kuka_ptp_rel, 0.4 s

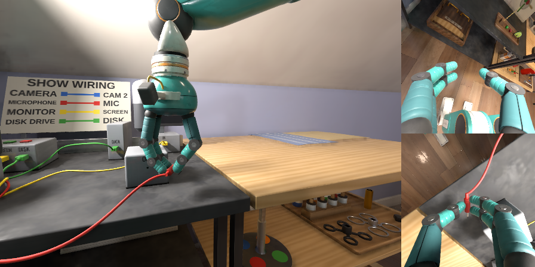R joints 137 58 -105 109 106 -68 15, 485 -91 842, 2 2 -100, 53 85 3, 6, tips 0 -13 145, 12 10 147, -12 10 147. L joints -24 27 -16 127 -6 -25 147, 237 236 547, 68 -18 -72, 23 -87 44, 40, tips 0 29 145, 12 -28 146, -12 -28 146. Torso joints 352. Base. Camera 177 -32 934, 93 -35 -12, -35 -94 0

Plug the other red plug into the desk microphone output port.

R: PTP_REL {A1 -2.80, A2 -5.31, A3 2.99, A4 -5.91, A5 -0.08, A6 -2.08, A7 -21.55}
R: GRIP(0.0)
L: PTP_REL {A1 0.03, A2 -0.06, A3 -0.05, A4 -0.24, A5 -0.03, A6 0.12, A7 -0.01}
L: GRIP(39.8)
SET_torso({t1 1.1})
